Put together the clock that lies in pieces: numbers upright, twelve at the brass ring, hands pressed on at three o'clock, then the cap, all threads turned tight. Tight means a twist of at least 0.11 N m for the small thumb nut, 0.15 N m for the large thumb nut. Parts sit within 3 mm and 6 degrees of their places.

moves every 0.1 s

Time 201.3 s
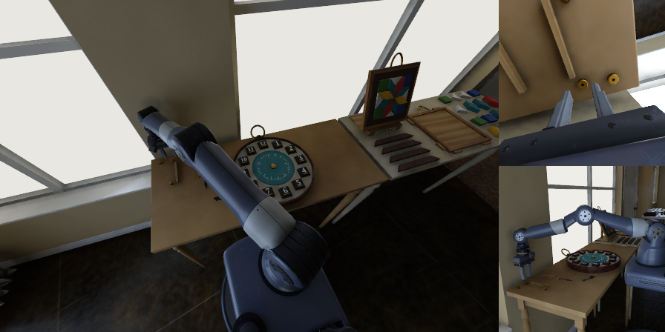C554 R408675392500600501404500470034e466593334

hold
hold
hold
R501506499
R500512499
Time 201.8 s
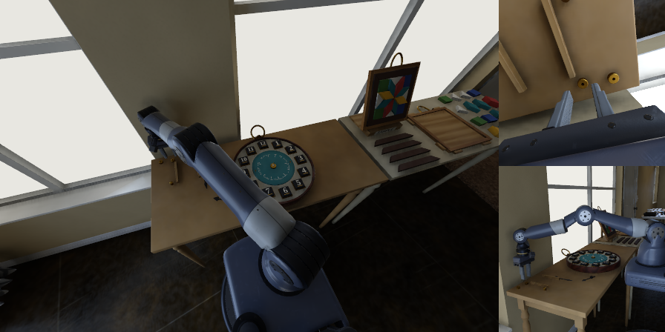C554 R408676392500600501404500470034e466594334

R499516499
R499515499
R500513499
R501511499
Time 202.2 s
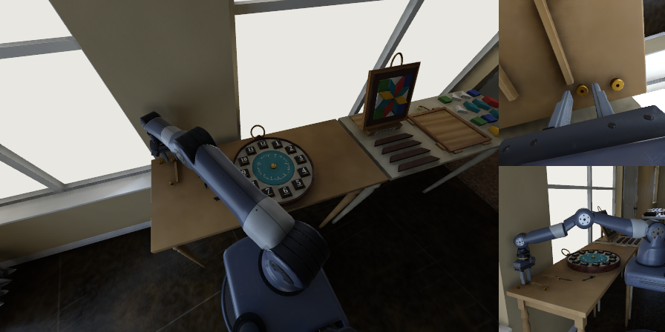C554 R408682392500600501404500470034e465597335

R501506500
hold
hold
R500501500499500500466
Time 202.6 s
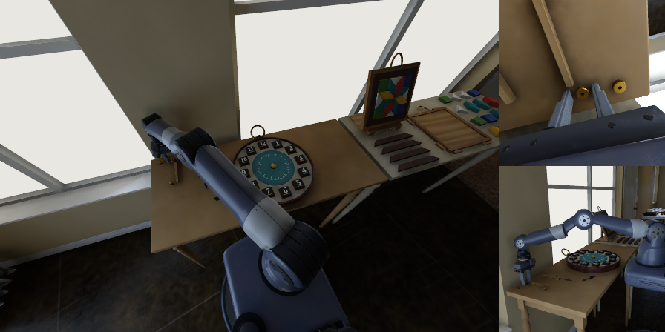C554 R408684392500600501405500470034e465598335

hold
R501501499500500500500
hold
hold
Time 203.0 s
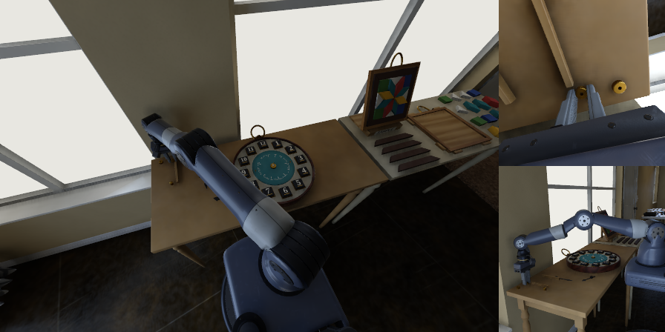C554 R408684392500600500405500470019e465599335

hold
R501493500
R504485499500497500500
R515481496500489500500
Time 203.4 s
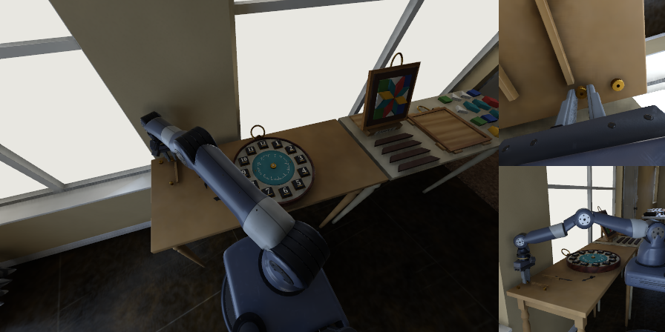C554 R409681391500600500405500469019e466596335

R528481493500479500500
R543485490500468500500
R553491488500459500500
R558494488500455500500
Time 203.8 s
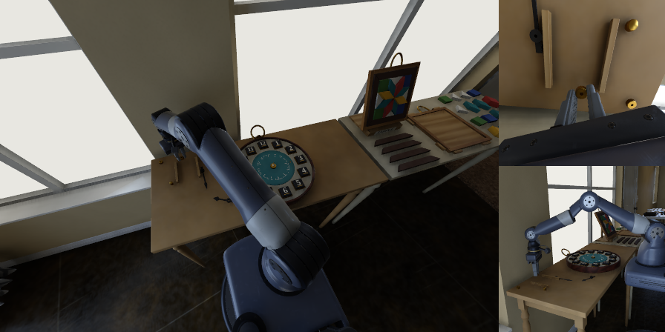C554 R425675388500600500429500430019e475574333

R560495487500453500500
R560495487500453500500
R560495488500453499500
R561495488501453499500
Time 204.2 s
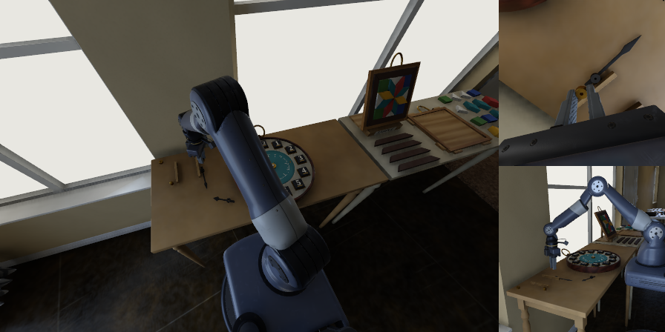C554 R451672382499600500492500400019e489558330

R559495488501453500500
R560495487500453499500
R560496488500453499500
R560497488500452500500
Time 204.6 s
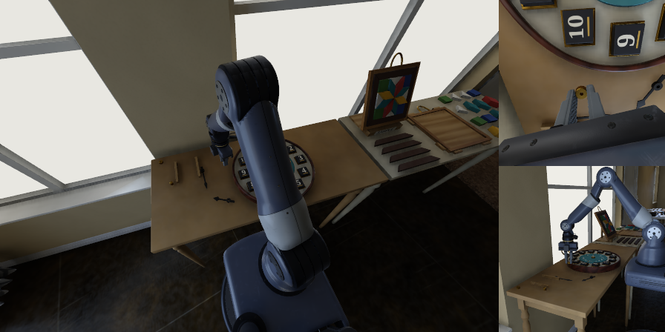C554 R477670377499600500559501419019e502548326

R558498488500453500500
R558500488501453499500
R555503489501456499500
R544505491500465499500
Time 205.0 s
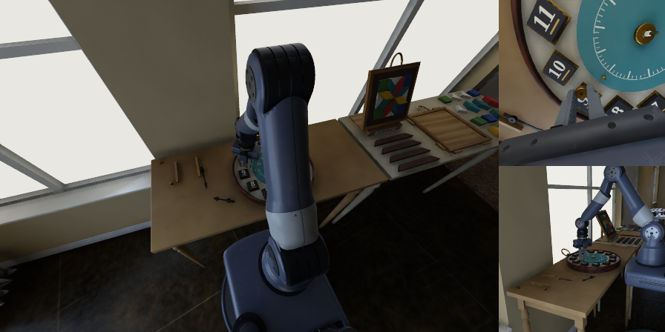C554 R502669371499600500597501476019e515542324

R528505495500477499500
R514503498500488500500
R505501499500496500500
hold
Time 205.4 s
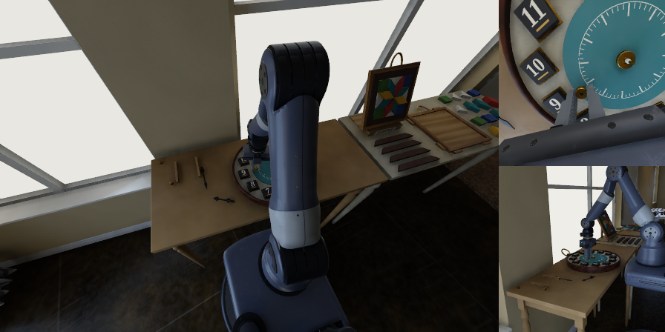C554 R510670370500600500600500497019e519542324

hold
hold
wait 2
R499502500
hold
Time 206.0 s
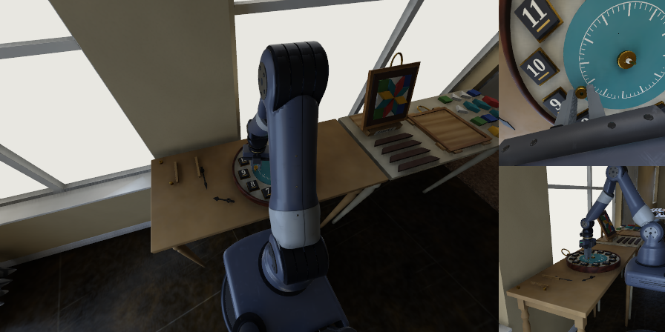C554 R510671370500600500600500497019e519542324

R500501499
hold
hold
R500502499
R500504498
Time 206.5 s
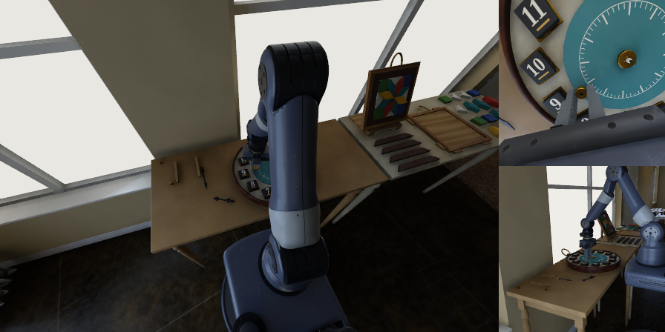C554 R510671370500600500600500497019e519542324

R500507498
R500509499
R500508499
R500506499
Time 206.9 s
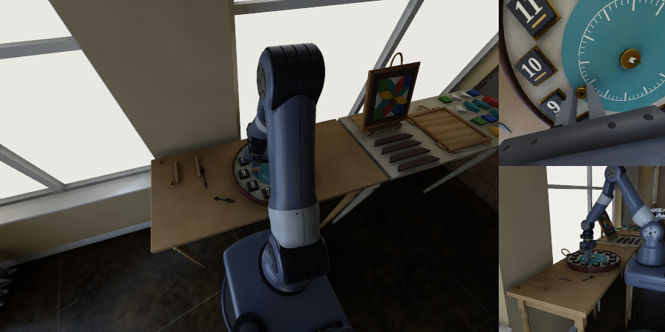C554 R510674369500600500600500497019e518543326

R500504500
hold
hold
R501501500500525500500
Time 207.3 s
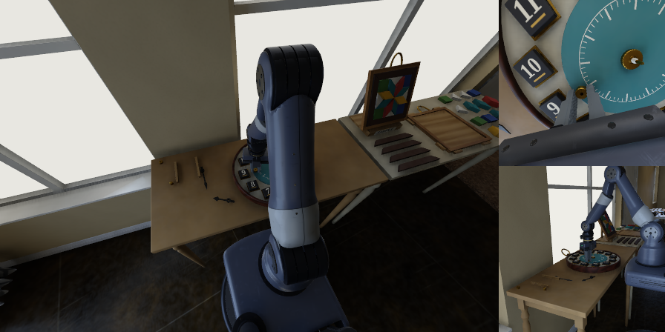C554 R510674369500600500600500497019e518543327

R501501500500550500500
R501501500500558500500
R501501500499560500500
R501501500499560500500
